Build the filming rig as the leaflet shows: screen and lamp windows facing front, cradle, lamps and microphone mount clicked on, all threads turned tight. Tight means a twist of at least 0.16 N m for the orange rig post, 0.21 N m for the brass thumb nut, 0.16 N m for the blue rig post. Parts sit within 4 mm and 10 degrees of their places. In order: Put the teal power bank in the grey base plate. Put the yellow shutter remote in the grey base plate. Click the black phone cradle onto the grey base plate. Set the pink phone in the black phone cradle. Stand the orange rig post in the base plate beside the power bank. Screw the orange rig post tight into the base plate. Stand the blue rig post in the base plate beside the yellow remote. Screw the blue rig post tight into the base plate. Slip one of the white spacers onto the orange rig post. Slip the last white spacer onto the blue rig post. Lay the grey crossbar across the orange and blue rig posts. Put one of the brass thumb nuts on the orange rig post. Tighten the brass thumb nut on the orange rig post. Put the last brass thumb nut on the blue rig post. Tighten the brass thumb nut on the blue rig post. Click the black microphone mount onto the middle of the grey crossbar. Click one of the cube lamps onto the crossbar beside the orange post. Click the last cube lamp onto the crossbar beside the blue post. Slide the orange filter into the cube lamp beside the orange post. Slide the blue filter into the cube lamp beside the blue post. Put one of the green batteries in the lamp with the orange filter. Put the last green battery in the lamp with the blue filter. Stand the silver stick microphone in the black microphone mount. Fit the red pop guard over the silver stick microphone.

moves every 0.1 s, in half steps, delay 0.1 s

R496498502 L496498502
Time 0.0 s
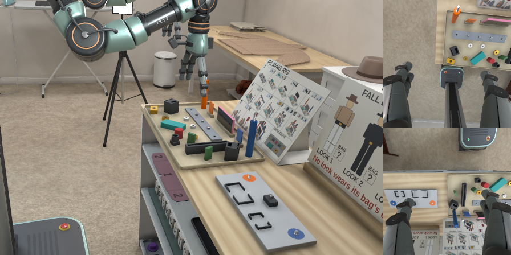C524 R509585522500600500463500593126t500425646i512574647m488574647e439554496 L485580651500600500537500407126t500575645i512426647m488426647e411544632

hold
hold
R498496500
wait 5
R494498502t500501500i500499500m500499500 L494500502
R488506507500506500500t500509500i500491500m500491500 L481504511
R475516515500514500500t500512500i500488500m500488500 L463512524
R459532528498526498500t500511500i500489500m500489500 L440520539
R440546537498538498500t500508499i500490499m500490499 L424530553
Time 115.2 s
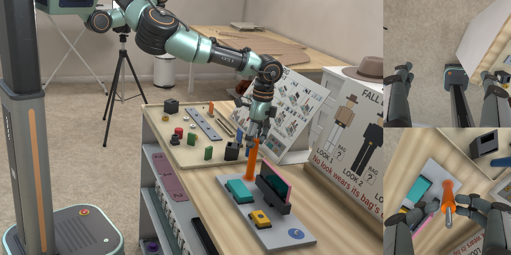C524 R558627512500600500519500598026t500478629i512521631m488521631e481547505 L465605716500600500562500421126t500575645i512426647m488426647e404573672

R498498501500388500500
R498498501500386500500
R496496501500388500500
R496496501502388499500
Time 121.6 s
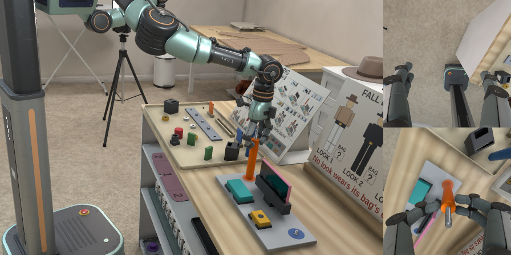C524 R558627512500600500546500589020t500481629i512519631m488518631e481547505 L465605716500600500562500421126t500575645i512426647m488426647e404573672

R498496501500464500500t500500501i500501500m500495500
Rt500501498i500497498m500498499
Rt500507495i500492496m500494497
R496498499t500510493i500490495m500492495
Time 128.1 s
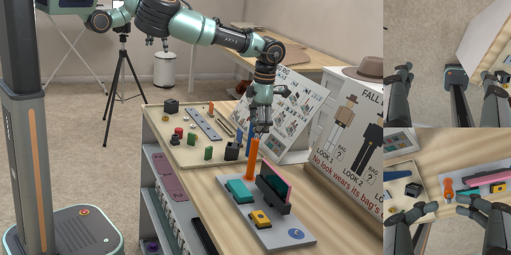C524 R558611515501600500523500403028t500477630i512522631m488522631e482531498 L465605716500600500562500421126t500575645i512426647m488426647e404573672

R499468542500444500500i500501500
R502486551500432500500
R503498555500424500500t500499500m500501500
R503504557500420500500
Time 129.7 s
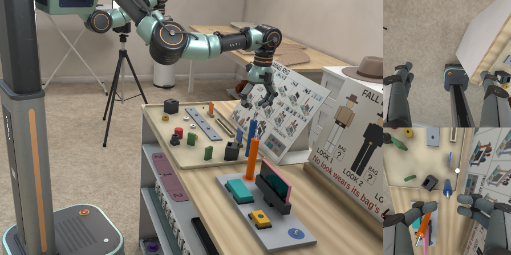C524 R563613554500600500587500549033t500475629i512524630m488525630e488559526 L465605716500600500562500421126t500575645i512426647m488426647e404573672

hold
hold
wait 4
R496510499
R496526499499498498500
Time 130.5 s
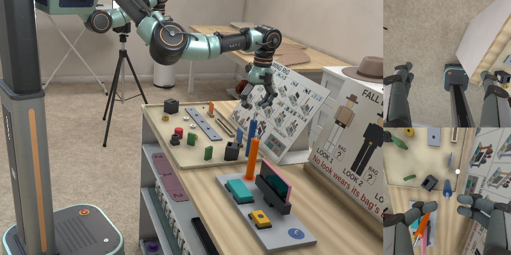C524 R563613554500600500587500550033t500475629i512524630m488525630e488559526 L465605716500600500562500421126t500575645i512426647m488426647e404573672

R496538499
R498542501
R498544501
R498544501t500504500i500496500m500496500
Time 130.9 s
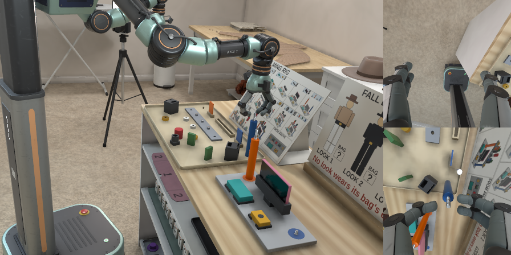C524 R563624554500600500586500550033t500475629i512524630m488525630e487562529 L465605716500600500562500421126t500575645i512426647m488426647e404573672

R496536501t500512500i500488500m500488500
R496526501
R496512499t500500499i500499499m500500499
R498504499t500503497i500498498m500498498
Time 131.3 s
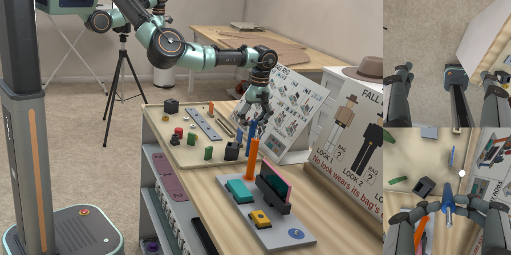C524 R563629554501600500586499550017t500483630i512517631m488517631e486564531 L465605716500600500562500421126t500575645i512426647m488426647e404573672

Rt500509493i500494495m500493495
Rt500511494i500492496m500491496
Rt500506497i500494498m500494498
Rt500509496i500492497m500491497
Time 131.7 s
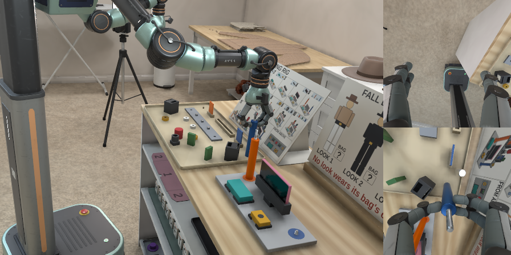C524 R563630554501600500586499550017t500483628i512517629m488518629e486564531 L465605716500600500562500421126t500575645i512426647m488426647e404573672

R496494499t500511495i500490496m500489496
R496476499t500512494i500489495m500488495
R496454499
R496444499t500513493i500487494m500487494
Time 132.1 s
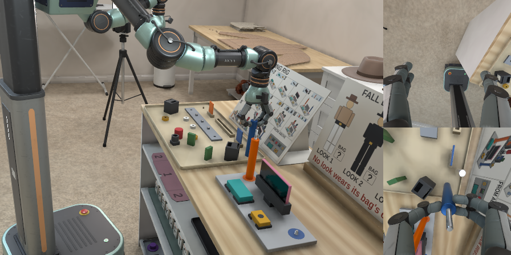C524 R563627554501600500586499550017t500483628i512517630m488518630e486563529 L465605716500600500562500421126t500575645i512426647m488426647e404573672

R496446501501500502500
R498466501
hold
hold
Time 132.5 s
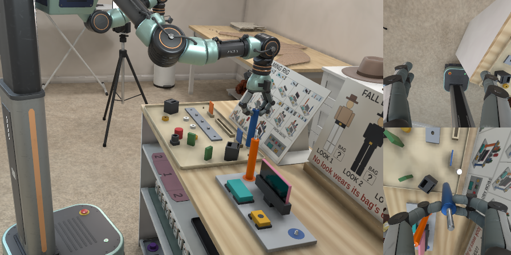C524 R563619554500600500586500550016t500483629i512517631m488517631e487561527 L465605716500600500562500421126t500575645i512426647m488426647e404573672

hold
B500499500
B498493500
B494481500
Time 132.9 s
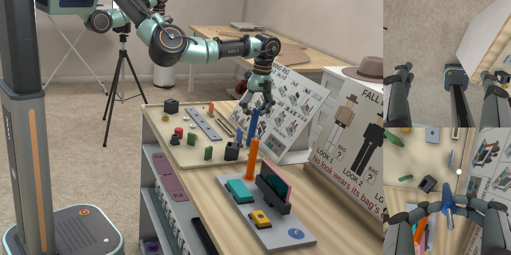C524 R563619554500600500586500550016t500483629i512517631m488517631e488561527 L465605716500600500562500421126t500575645i512426647m488426647e404573671

B489467500
B485455500
B483446499
B482443499
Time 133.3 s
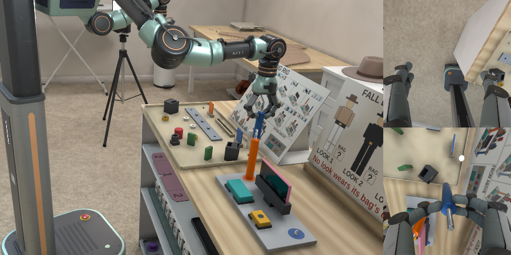C524 R568619540500600500586500550016t500483629i512517631m488517631e494561509 L470605701501600500562499421126t500575645i512426647m488426647e411574653

B481442499
B482445500
B484451500
B488462500
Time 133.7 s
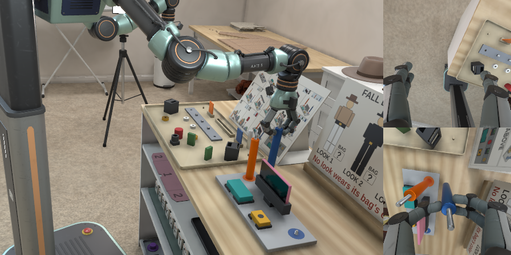C524 R577620514500600500586500550016t500483629i512517631m488517631e503561485 L480605675500600500561500421126t500575645i512426647m488426647e419573630

Ri500487492m500487492 B492474499
B496488500
hold
hold
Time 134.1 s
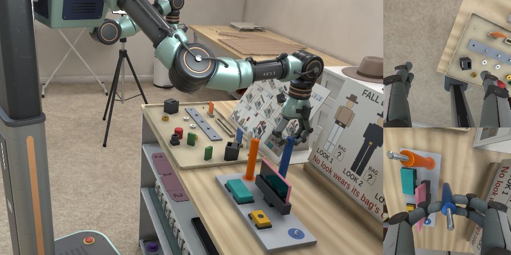C524 R581620504499600501586500550016t500483629i512517631m488517631e505561478 L484605665500600501561500421126t500575645i512426647m488426647e422573623

hold
hold
R499500490
hold
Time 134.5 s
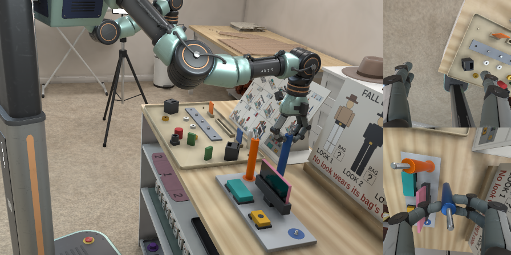C524 R580619505500600500586500550016t500483629i512517631m488517631e505561478 L483605667500600500561500421126t500575645i512426647m488426647e422573623

hold
hold
hold
R498494494500494500500
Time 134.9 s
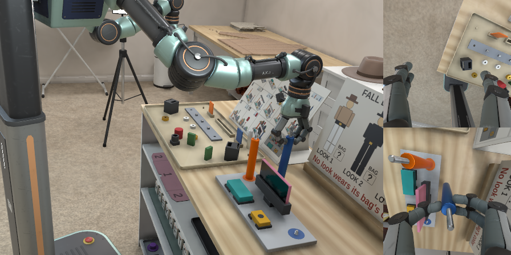C524 R580619505500600500586500550016t500483629i512517631m488517631e505561478 L483605667500600500561500421126t500575645i512426647m488426647e422573623

R501494483500484500500t500513494
R506492471500472500500
R508490462500462500500
R512486453500450500500
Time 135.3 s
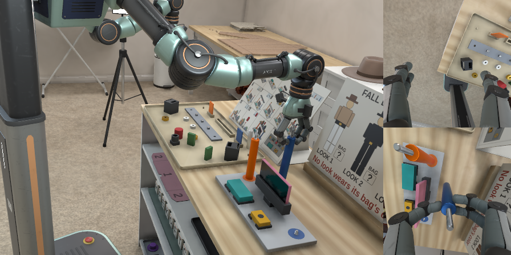C524 R582619500499600500578501563016t500483629i512517631m488517631e506559476 L483605666500600500561500421126t500575645i512426647m488426647e422573623

R513482444499440498500
R514482438499432498500
R512482432500428500500
R508482433500426500500
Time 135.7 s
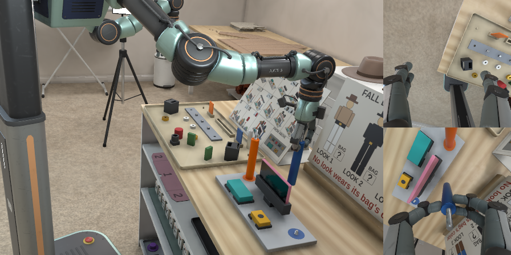C524 R585616488500600500542500591016t500483629i512517631m488517631e507553471 L483605667500600500561500421126t500575645i512426647m488426647e422573623

R504482432500426500500
R498482432499426498500
R493480431499426498500
R487482431500426500500
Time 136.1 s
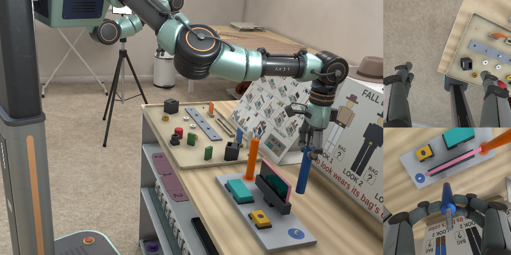C524 R587613473500600500488500599016t500483629i512517631m488517631e507547464 L483605667500600500561500421126t500575645i512426647m488426647e422573623

R483482430500424500500
R479490431500426500500
R478500436500430500500
R479516446500440500500
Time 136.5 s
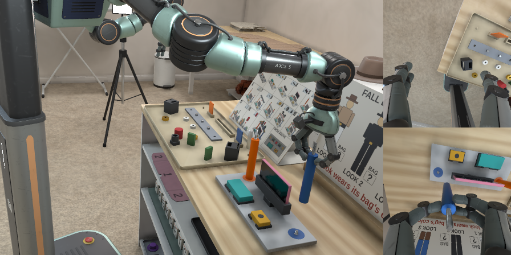C524 R584611458500600500438500579016t500483629i512517631m488517631e504541457 L483605667500600500561500421126t500575645i512426647m488426647e422573623

R482530457498452499500
R486540471498466499500
R490540480500476500500
R493532491500486500500
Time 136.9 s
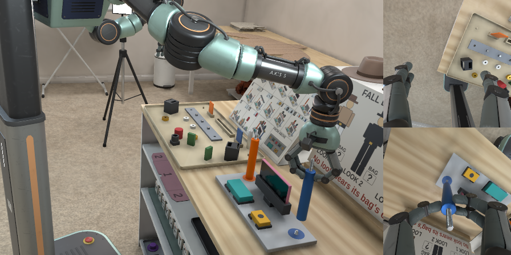C524 R581619450500600500416500555016t500483629i512517631m488517631e503543457 L483605667500600500561500421126t500575645i512426647m488426647e422573623

R496520499
R494508502t500512494m500486491
L496498499
hold
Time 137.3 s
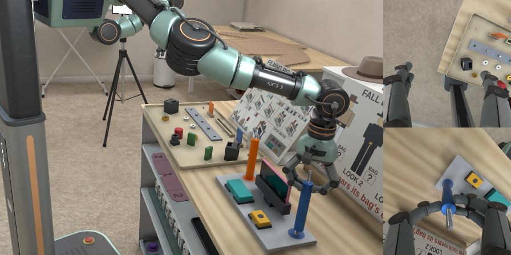C524 R581623449500600500414500551016t500483629i512517631m488517631e504545459 L483605667500600500561500421126t500575645i512426647m488426647e422573623

hold
hold
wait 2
R498496499
R498498499503500503500
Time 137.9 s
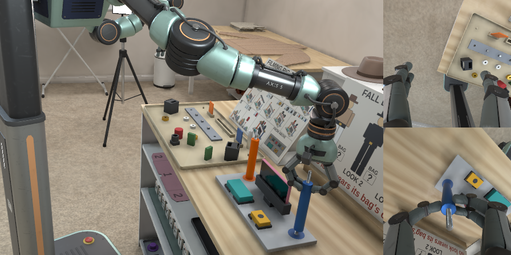C524 R581623449500600500414500551016t500483629i512517631m488517631e504545459 L483605666500600500561500421126t500575645i512426647m488426647e422573623

R496500499
R497500503502500501500
R496500499
R496502501
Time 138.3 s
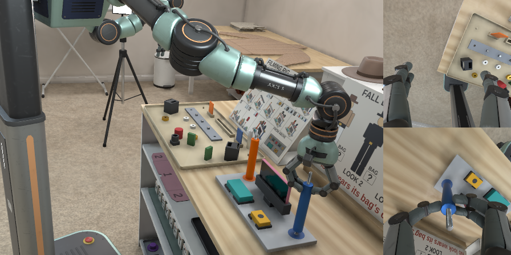C524 R581624449498600502414498551016t500483629i512517631m488517631e506546462 L483605667500600500561500421126t500575645i512426647m488426647e422573623

R494504502500500500500
R496504501
R494506500
R496506501
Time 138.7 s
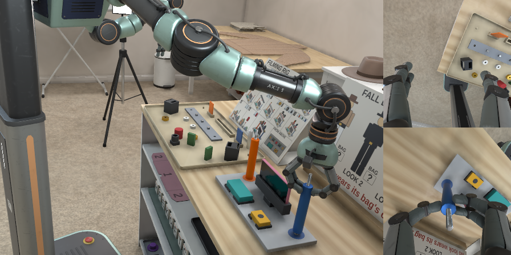C524 R581626449498600502414497551016t500483629i512517631m488517631e506547463 L483605666500600500561500421126t500575645i512426647m488426647e422573623

R496496501
hold
hold
hold
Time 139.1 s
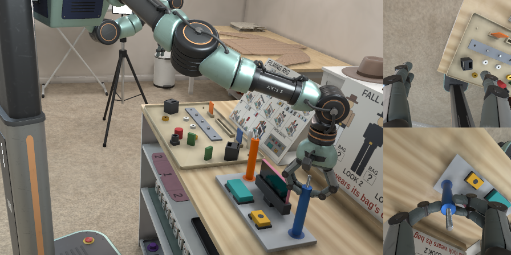C524 R581626449498600502414497551016t500483629i512517631m488517631e506547463 L483605666500600500561500421126t500575645i512426647m488426647e422573623

hold
hold
R498496499500504500500
R498496499500526500500
R496496499500552500500t500511495
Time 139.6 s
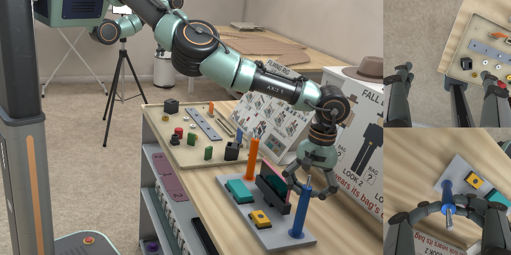C524 R581626449498600502418497557016t500483629i512517631m488517631e506547463 L483605667500600500561500421126t500575645i512426647m488426647e422573623

R496496499500580500500
R496496499500600500500
R496496499499608498500
R496496499499610498500
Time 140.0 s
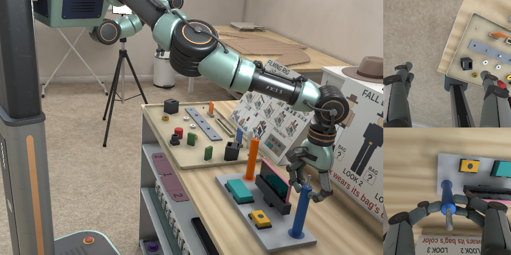C524 R580626449500600502473498596016t500483629i512517631m488517631e505546461 L483605667500600500561500421126t500575645i512426647m488426647e422573623

R496496499500610500500
R496496499500612500500
R496496499500610500500
R496496499500610500500
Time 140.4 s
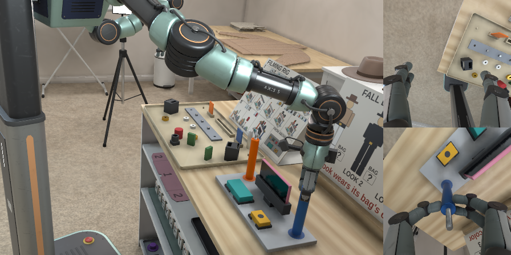C524 R580626449501600502551498586016t500483629i512516631m488517631e503546459 L483605667500600500561500421126t500575645i512426647m488426647e422573623

R496496499500610500500
R496496499500610500500
R496496499499610498500
R498496499499612498500
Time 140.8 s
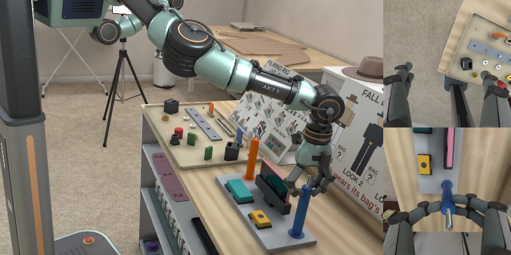C524 R580626449502600500598498521016t500483629i512516631m488517631e502546458 L483605667500600500561500421126t500575645i512426647m488426647e422573623

R498496499500610500500
R498496499500612500500
R498496499500614500500
R498496499500614500500
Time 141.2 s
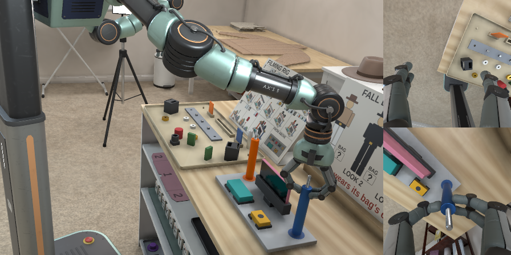C524 R580626449501600499581498442016t500483629i512516631m488517631e503546459 L483605667500600500561500421126t500575645i512426647m488426647e422573623

R498496499498616501500
R498496499498618501500
R498496499499614498500
R498496499499616498500
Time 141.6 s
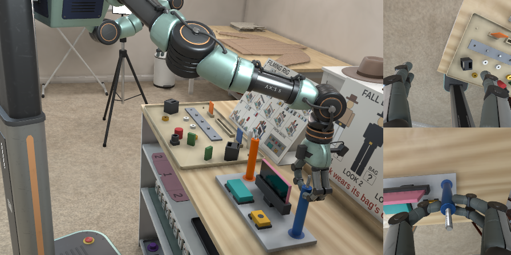C524 R581626449500600498499498400016t500483629i512516631m488517631e504547461 L483605667500600500561500421126t500575645i512426647m488426647e422573623

R498496499500616500500
R498496499500616500500
R498496499498616501500
R498496499498614501500
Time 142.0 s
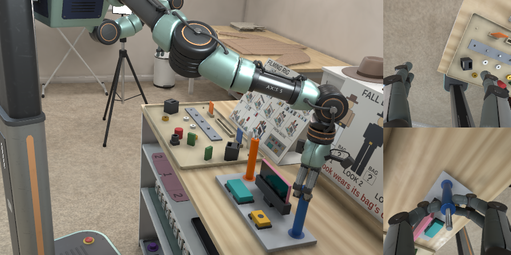C524 R581626449498600499431498428016t500483629i512516631m488517631e506547463 L483605666500600500561500421126t500575645i512426647m488426647e422573623

R498498499500604500500t500506498i500493496m500492496
R498498499500586500500t500501500i500499500m500499500
R496498499500560500500t500498500i500501500m500501500
R496498499500528500500t500497500i500503500m500503500
